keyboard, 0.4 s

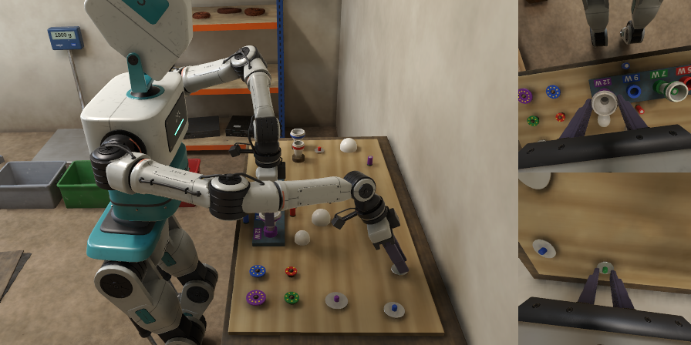R 322 859 917, 47 88 -5, 10 0 99, 26. L -4 806 1067, 0 100 0, 4 0 100, 59. Base. Camera 900, -2 53 85, 100 4 0

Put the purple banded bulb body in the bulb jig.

R> f3 x17 L> f5 z15
